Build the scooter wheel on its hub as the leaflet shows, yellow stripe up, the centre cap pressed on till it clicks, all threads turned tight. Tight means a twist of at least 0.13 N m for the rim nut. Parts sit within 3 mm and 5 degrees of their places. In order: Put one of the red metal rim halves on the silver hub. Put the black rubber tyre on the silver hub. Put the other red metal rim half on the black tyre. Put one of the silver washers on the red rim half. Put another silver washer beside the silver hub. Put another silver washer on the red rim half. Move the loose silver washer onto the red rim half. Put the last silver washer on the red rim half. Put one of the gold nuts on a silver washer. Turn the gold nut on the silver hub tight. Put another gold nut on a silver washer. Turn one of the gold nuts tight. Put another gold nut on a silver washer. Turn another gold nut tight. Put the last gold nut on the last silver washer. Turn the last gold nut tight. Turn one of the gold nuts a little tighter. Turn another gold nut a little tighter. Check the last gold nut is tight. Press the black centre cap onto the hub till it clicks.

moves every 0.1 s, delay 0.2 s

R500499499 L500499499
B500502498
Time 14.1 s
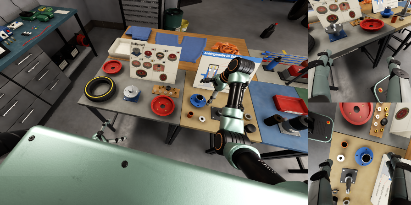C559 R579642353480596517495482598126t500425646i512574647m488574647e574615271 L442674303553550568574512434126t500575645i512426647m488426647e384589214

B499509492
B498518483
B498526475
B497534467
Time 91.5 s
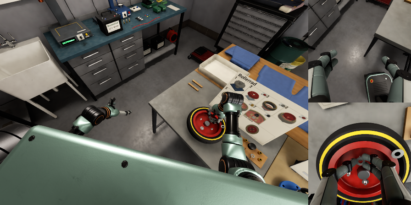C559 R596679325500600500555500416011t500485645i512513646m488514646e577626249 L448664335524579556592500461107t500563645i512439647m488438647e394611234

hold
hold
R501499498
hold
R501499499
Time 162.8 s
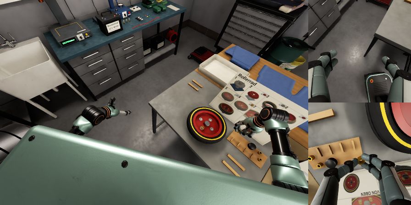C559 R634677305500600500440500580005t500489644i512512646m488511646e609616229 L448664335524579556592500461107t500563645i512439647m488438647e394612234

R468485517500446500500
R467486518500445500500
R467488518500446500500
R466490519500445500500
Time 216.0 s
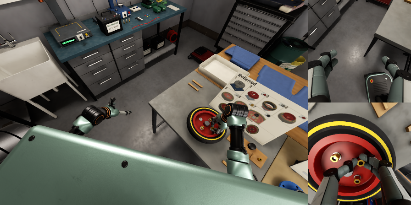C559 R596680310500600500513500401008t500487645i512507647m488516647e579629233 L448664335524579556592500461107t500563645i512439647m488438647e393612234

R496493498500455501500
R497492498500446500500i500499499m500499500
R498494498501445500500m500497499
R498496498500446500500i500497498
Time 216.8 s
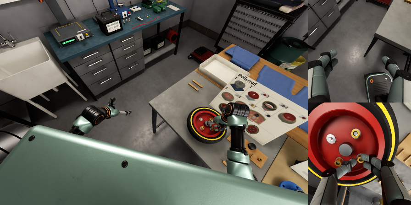C559 R595677309500600500599500488012t500484645i512511646m488516646e579629232 L448664335524579556592500461107t500563645i512439647m488438647e394612234

R501499497500445500500t500499500i500502500
R501499497500446500500
R501499498500446500500i500500501
R502500499500446500500
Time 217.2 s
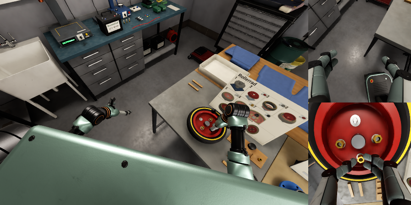C559 R595677308500600500575500566015t500484645i512516646m488516647e579629232 L448664335524579556592500461107t500563645i512439647m488438647e394612234

R502500499500445500500t500499500
R501499499500446500500
R501499499500446500500
R501499499500445500500
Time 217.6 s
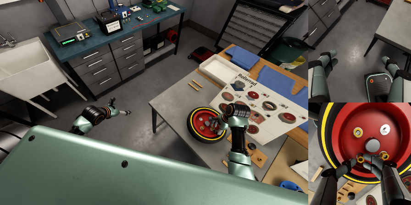C559 R596677308500600500503500600016t500483645i512516647m488516647e580629231 L448664335524579556592500461107t500563645i512439647m488438647e394612234

R501499500500446500500
R501499500500446500500
R501500500500446500500
R501501500500445500500
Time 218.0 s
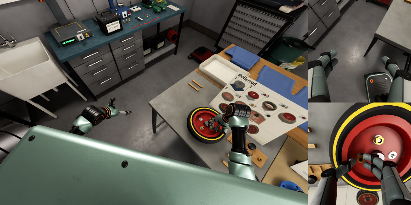C559 R596677309500600500428500570016t500483645i512516647m488516647e580629231 L448664335524579556592500461107t500563645i512439647m488438647e394612234

R501502501500446500500
R500505501500446500500
R500507500500449500500
R500504499500468500500
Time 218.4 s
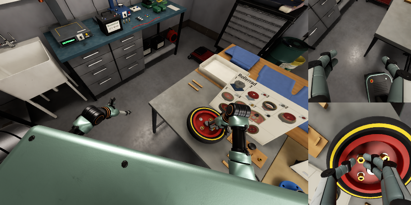C559 R597678309500600500400500494016t500483645i512516647m488516647e580629232 L448664335524579556592500461107t500563645i512439647m488438647e394612234

hold
hold
hold
Rt500504500i500494499m500499499
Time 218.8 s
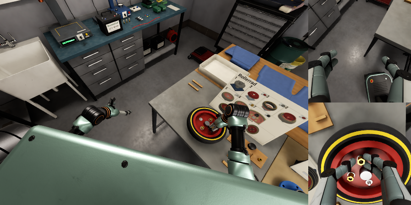C559 R597679309500600500410500457016t500483645i512516647m488516647e580629232 L448664335524579556592500461107t500563645i512439647m488438647e394612234

R500499499500501500500
R500499499500503500500t500504501i500494500m500499500
R500499499500509500500t500504500i500501500
R500500499500526500500t500501500i500499500
R501500498500544500500t500504498i500496498m500496499
R500499498500552500500t500508496i500493497m500494497
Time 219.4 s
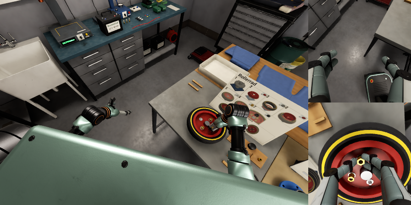C559 R597679309500600500407500463011t500486646i512513647m488516647e580629232 L448664335524579556592500461107t500563645i512439647m488438647e394612234

R499499498500555500500t500510496i500491497m500492497
R499499498500555500500t500509496
R499499498501554500500t500510496i500491497
R499499499500555499500i500492497
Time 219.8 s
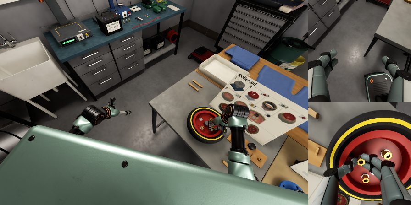C559 R596680309500600499407500536008t500488645i512512646m488514646e580629232 L448664335524579556592500461107t500563645i512439647m488438647e394612234

R499499499500554500500
R499499499500554500500
R499499499500554500500
R499499499500555500500
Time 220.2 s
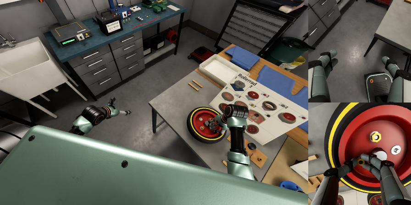C559 R596680308500600500463500593007t500488645i512511646m488513646e580629231 L448664335524579556592500461107t500563645i512439647m488438647e394612234

R499499500500554500500
R499499500500555500500
R500499500500554500500
R500499500500554500500
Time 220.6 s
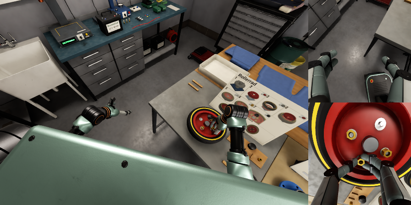C559 R595680308500600500544500590007t500488645i512511646m488513646e579630231 L448664335524579556592500461107t500563645i512439647m488438647e394612234

R500499500500555499500
R500499500500554499500
R500499500500555500500
R501499500500554500500
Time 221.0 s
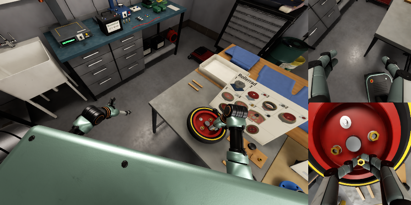C559 R595680309500600500596500528007t500488645i512511646m488513646e578630232 L448664335524579556592500461107t500563645i512439647m488438647e394612234

R501499500500553500500
R501499499500555500500t500506497i500495498m500497499
R501499499501554500500
R501499499500554500500
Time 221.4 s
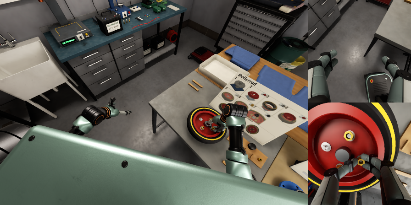C559 R595680310500600500585500448007t500488645i512511646m488513646e578630232 L448664335524579556592500461107t500563645i512439647m488438647e394612234

R501499499500551500500t500508497i500494498m500496499
R501499499500531500500t500508497i500494498m500495498
R500499498500511500500t500507497m500496498
Rt500506498i500495499m500497499
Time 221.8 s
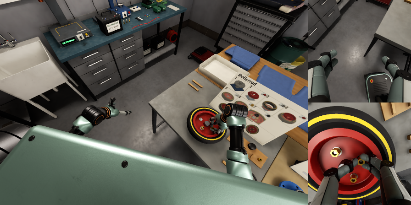C559 R596680310500600500516500401006t500489645i512510646m488512646e579629232 L448664335524579556592500461107t500563645i512439647m488438647e394612234

hold
Rt500505498i500496498
Rt500502499i500499499m500499499
R500500499500499500500t500499500i500501500m500501500
R500499499500497500500t500498500i500502500m500502500
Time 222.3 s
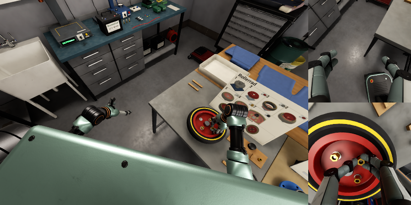C559 R596680310500600500512500401007t500488645i512510646m488513646e579629232 L448664335524579556592500461107t500563645i512439647m488438647e394612234

R499499499500492500500t500498500i500503500m500503500
R499496499500474500500
R499493499500455500500
R499492498501447500500i500501500m500501500
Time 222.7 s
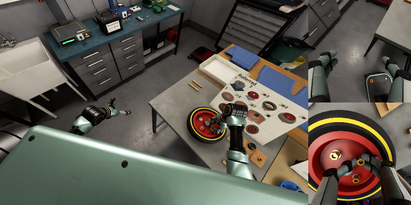C559 R596680310500600500523500403011t500485645i512512646m488515646e579629233 L448664335524579556592500461107t500563645i512439647m488438647e394612234

R499494498501447500500
R499497498500446500500t500499500i500502500m500499500
R499499498500445500500
R500499498500446500500t500498500m500499500
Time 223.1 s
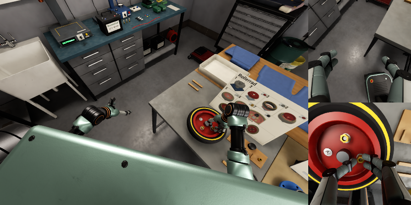C559 R595677309500600500586500449013t500485645i512514646m488516646e579629232 L448664335524579556592500461107t500563645i512439647m488438647e394612234

R501499498500447500500
R501499498500446500500m500501501
R500499497500446500500
R501499497500446500500
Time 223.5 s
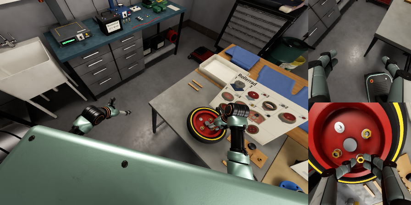C559 R595677309500600500596500528015t500483645i512516646m488515646e579629232 L448664335524579556592500461107t500563645i512439647m488438647e394612234

R501499498500446500500
R501499499500446500500
R501499499500446500500
R502499499500446500500
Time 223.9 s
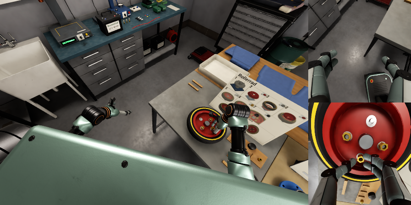C559 R596677308500600500544500590016t500483645i512516646m488516647e579629231 L448664335524579556592500461107t500563645i512439647m488438647e394612234

R501500499500446500500
R501500499500446500500
R501499500500445500500
R501499500500445500500
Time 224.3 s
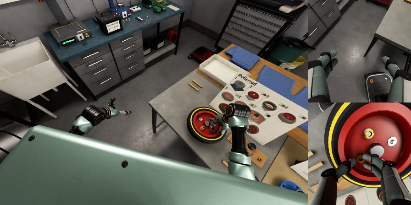C559 R596677308500600500464500593016t500483645i512516646m488516647e580629231 L448664335524579556592500461107t500563645i512439647m488438647e394612234

R501499500500446500500
R501499500500446500500
R501500501500446500500
R500501501500446500500
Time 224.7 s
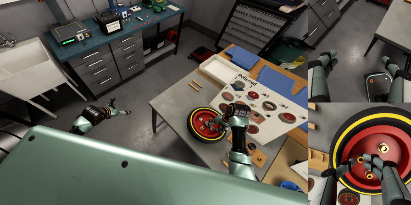C559 R597677309500600500407500537016t500483645i512516646m488516647e580629231 L448664335524579556592500461107t500563645i512439647m488438647e394612234

R500503500500445500500
R499505500500445500500
R499506500500450500500
R499504500500469500500
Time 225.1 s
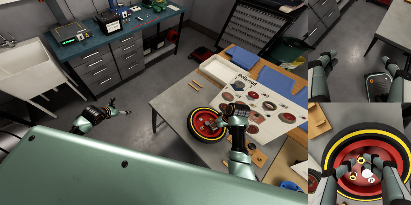C559 R597678309500600500410500456016t500483645i512516646m488516647e580629232 L448664335524579556592500461107t500563645i512439647m488438647e394612234

R500501499500489500500
hold
hold
Rt500504500i500496500m500495500
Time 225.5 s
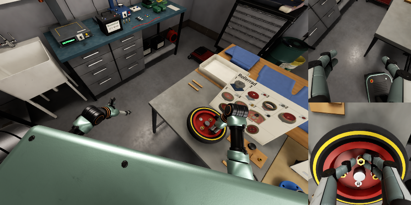C559 R596680310500600500433500426016t500483645i512516646m488516647e579629233 L448664335524579556592500461107t500563645i512439647m488438647e394612234

R500499499500502500500i500495500m500494500
R500499499500504500500t500504500
R500499499501508500500t500505500i500499500m500500499
R501499499501526500500t500502499i500498499m500497498
R501500498500544500500t500506497i500495497m500494497
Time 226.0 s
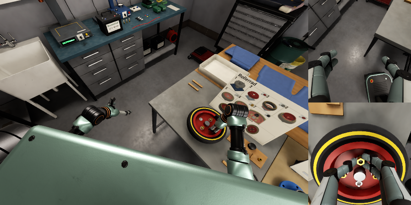C559 R596680310500600500430500429010t500486646i512513647m488513647e580629233 L448664335524579556592500461107t500563645i512439647m488438647e394612234

R501500498500552500500i500493497m500492497
R500499498500554500500t500506497
R500499498500555500500t500507497i500493498m500493498
R500499498500554500500t500509497m500493498
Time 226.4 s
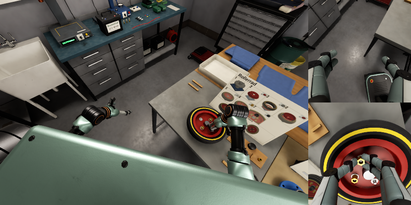C559 R597680309500600500401500487008t500488645i512512646m488512646e580629232 L448664335524579556592500461107t500563645i512439647m488438647e394612234

R500499498500554500500t500509496i500493497m500493498
R500499498500555500500i500492497
R499499498500554500500t500509496m500492497
R499499498500554500500
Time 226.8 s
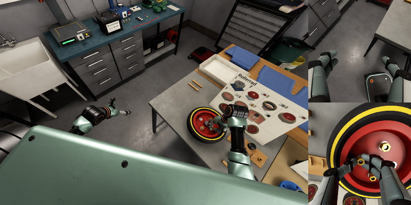C559 R596680309500600500423500564007t500488645i512512646m488512646e580629232 L448664335524579556592500461107t500563645i512439647m488438647e394612234

R499499498500554500500
R499499499500553500500
R499499499500553500500i500493498m500493498
R499499499500555500500i500493497
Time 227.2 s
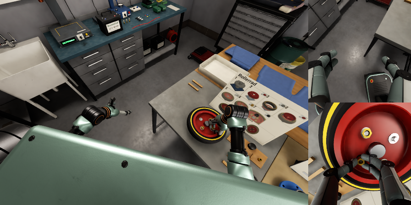C559 R596680308500600500495500600007t500488645i512512646m488511646e579629231 L448664335524579556592500461107t500563645i512439647m488438647e394612234

R499499499500556500500i500492497
R499499500500554500500
R499499500500554500500
R499499500500554500500
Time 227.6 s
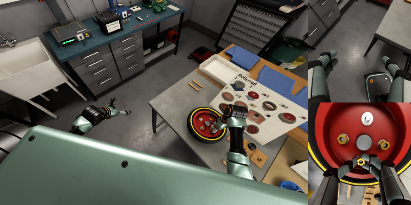C559 R595680308500600500570500571007t500488645i512512646m488511647e579630231 L448664335524579556592500461107t500563645i512439647m488438647e394612234

R500499500500554500500
R500499500500554500500
R500499500500555500500
R500499500500554500500
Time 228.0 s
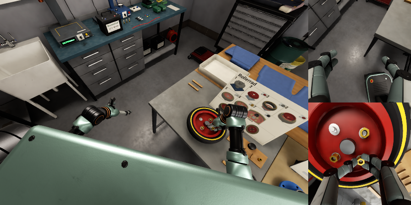C559 R595680309500600500600500497007t500488645i512512646m488511647e578630232 L448664335524579556592500461107t500563645i512439647m488438647e394612234

R501499500500555500500
R501499500501555500500
R501499500501554500500
R501499500500551500500
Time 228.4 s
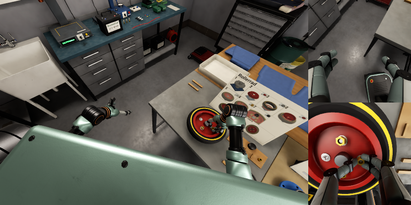C559 R595680309500600499566500424007t500488645i512511646m488511647e578630232 L448664335524579556592500461107t500563645i512439647m488438647e394612234

R501499499500532500500
hold
R500499499i500494497
Rt500510496i500493497m500492497
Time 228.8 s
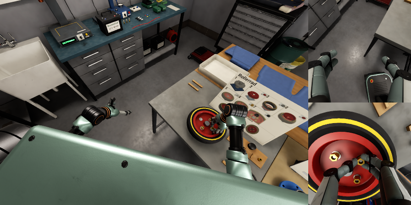C559 R596680310500600499512499401006t500488645i512511646m488511647e579629233 L448664335524579556592500461107t500563645i512439647m488438647e394612234

Rt500508497i500495498m500494498
Rt500503499i500498499m500498499
R500499499501499500500t500499500i500501500m500501500
R500499499501497500500t500498500i500502500m500502500
R500499499500492500500t500497500i500503500m500503500
R500496498500472500500
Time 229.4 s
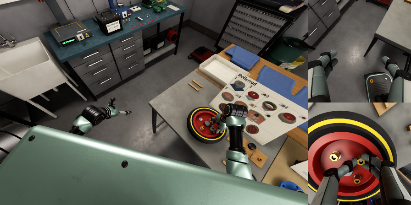C559 R596680310500600500514500401009t500487645i512512647m488513647e579630233 L448664335524579556592500461107t500563645i512439647m488438647e394612234

R499493498500452501500
R499493498500446501500
R499495498500444500500
R499497498500445500500i500501500m500501500
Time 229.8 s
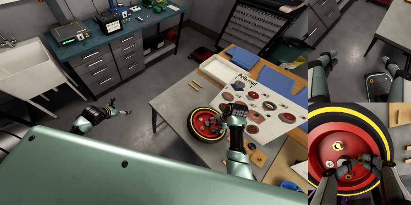C559 R595678310500600500560500420014t500484645i512515647m488515647e579629233 L448664335524579556592500461107t500563645i512439647m488438647e394612234

R499498498500444500500t500499500
R500499498500445500500
R501500497500444500500i500501500
R501499497500445501500
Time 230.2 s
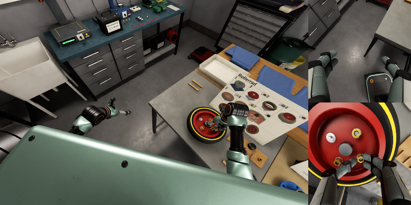C559 R595677309500600500600500492015t500484645i512515647m488516647e579630232 L448664335524579556592500461107t500563645i512439647m488438647e394612234

R501499498500445501500
R501499498501445500500m500500499
R501499498501446500500
R501499499500444500500
